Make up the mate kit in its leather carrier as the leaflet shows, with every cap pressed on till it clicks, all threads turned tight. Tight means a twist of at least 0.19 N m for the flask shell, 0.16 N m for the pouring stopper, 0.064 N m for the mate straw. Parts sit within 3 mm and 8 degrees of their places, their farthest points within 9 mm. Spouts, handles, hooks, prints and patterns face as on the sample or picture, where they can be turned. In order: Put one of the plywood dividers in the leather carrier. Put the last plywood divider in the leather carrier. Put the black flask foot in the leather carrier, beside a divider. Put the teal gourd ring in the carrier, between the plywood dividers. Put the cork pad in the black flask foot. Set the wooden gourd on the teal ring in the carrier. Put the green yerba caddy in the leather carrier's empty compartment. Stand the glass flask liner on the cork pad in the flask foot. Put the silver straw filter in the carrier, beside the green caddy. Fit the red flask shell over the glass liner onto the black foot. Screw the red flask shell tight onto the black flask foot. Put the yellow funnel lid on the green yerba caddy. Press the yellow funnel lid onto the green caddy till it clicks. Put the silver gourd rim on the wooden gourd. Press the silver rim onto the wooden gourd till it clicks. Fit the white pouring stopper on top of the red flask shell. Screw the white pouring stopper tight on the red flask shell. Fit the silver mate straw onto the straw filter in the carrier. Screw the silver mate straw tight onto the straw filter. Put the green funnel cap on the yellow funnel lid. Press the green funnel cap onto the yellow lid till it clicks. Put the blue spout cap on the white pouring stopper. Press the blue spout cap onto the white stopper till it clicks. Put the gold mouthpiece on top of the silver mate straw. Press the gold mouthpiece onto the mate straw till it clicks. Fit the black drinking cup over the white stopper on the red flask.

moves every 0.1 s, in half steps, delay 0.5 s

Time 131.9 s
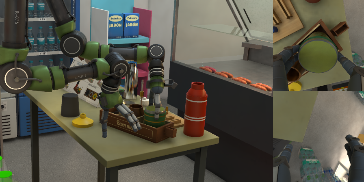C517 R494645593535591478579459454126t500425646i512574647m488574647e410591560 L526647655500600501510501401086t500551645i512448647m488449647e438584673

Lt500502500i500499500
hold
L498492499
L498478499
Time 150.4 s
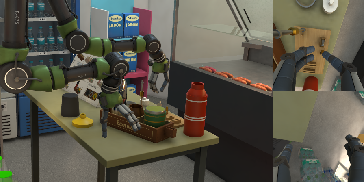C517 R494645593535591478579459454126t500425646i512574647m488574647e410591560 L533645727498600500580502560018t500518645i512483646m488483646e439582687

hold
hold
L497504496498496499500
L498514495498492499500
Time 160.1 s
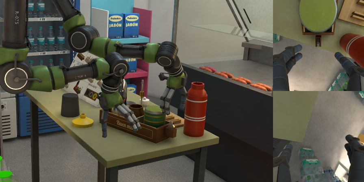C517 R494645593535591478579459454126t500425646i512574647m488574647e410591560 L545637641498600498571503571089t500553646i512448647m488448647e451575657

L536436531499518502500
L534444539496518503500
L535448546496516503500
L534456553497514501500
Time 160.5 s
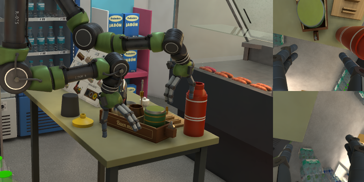C517 R494645593535591478579459454126t500425646i512574647m488574647e410591560 L551625641496600498578504562103t500561646i512441647m488440647e456572657

L536462558499514502500
L536472563499512502500
L535480564498510504500
L531490563498508504500
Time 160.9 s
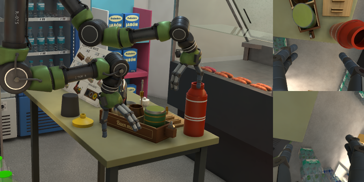C517 R494645593535591478579459454126t500425646i512574647m488574647e410591560 L557614646494600497585506553104t500561646i512441647m488440647e461568658

L527502558496508503500
L522512549
L515520537499504502500
L510522525499502502500
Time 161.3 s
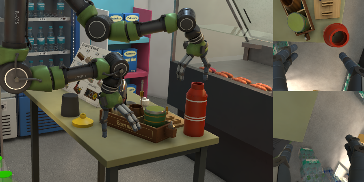C517 R494645593535591478579459454126t500425646i512574647m488574647e410591560 L563608656492600497589508545104t500561646i512441647m488440647e467564663

L505522513
L500518504
L499508502500500500500
hold
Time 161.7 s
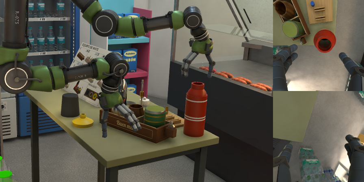C517 R494645593535591478579459454126t500425646i512574647m488574647e410591560 L569607666490599495591511541104t500561646i512441647m488440647e472559667

hold
hold
hold
L496512498
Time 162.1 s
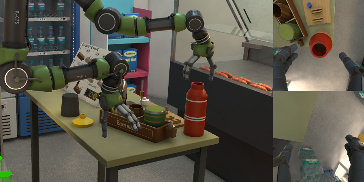C517 R494645593535591478579459454126t500425646i512574647m488574647e410591560 L570611669489599495591512540104t500561646i512441647m488440647e474558669

L496526498
L496542498
L498548499
L498550499
L498550499
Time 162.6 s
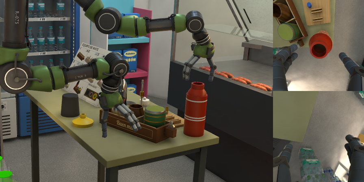C517 R494645593535591478579459454126t500425646i512574647m488574647e410591560 L570612669489599495591512540104t500561646i512441647m488440647e474557669

L496550500
L496550500
L496544500
L497534501
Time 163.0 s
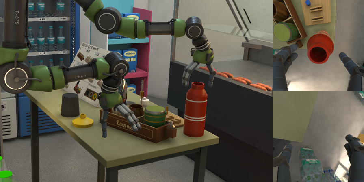C517 R494645593535591478579459454126t500425646i512574647m488574647e410591560 L570619669489599495591512540104t500561646i512441647m488440647e474557669

hold
L497506501
hold
hold
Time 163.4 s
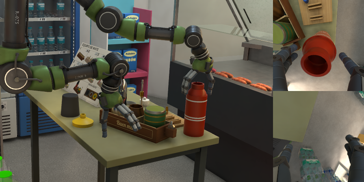C517 R494645593535591478579459454126t500425646i512574647m488574647e410591560 L570628669489599495591512540104t500561646i512441647m488440647e475556669

hold
hold
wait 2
L496498500t500496500i500504500m500505500
L496500500
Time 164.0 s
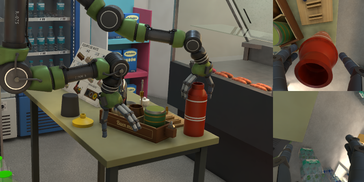C517 R494645593535591478579459454126t500425646i512574647m488574647e410591560 L570631669489599495591512540104t500561646i512441647m488440647e476555669

Lt500495500i500504500m500505500
Lt500495500i500504500m500505500
Lt500495500i500504500m500505500
Lt500495500i500505500m500505500
Lt500495500i500505500m500505500
Lt500501500i500505500m500505500
Lt500501500i500505500m500501500
Lt500494500i500503500m500504500
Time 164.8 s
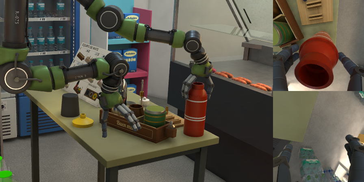C517 R494645593535591478579459454126t500425646i512574647m488574647e410591560 L570632669489599495591512540093t500556646i512445647m488446646e476555669

Lt500480499i500510500m500512500
L497494501t500470497i500519499m500520499
L497478501t500469496i500522498m500523498
L497456496500498500500t500469496i500524498m500526498
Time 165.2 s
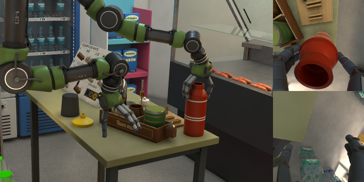C517 R494645593535591478579459454126t500425646i512574647m488574647e410591560 L570632669489599495591512540085t500552645i512450647m488450646e476555669

L493428483500490500500
L486406466500480500500
L478388451500470500500
L475380443500466500500
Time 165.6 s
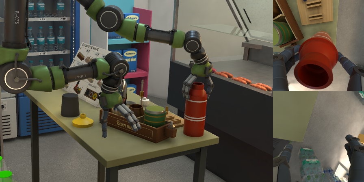C517 R494645593535591478579459454126t500425646i512574647m488574647e410591560 L570632669489599495591512540082t500550645i512451647m488451646e475555669

L475384447500468500500
L479396456500474500500
L484426470500480500500
L488456479499486502500
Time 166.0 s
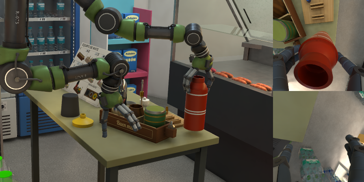C517 R494645593535591478579459454126t500425646i512574647m488574647e410591560 L569622666489599495589512544081t500549645i512451647m488451646e473558668

hold
L496492496
hold
hold
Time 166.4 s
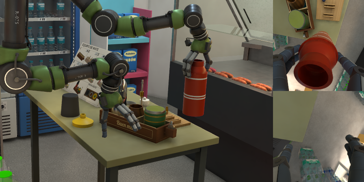C517 R493645593535591478579459454126t500425646i512574647m488574647e410591560 L566603657491599493579512560081t500549645i512451647m488451646e472559663

R497494501 L497492501
R497482501e504484502 L497478501e503480499
R497464501e504466502 L497460501e503462499
R498446499e504450502 L497442501e503446499
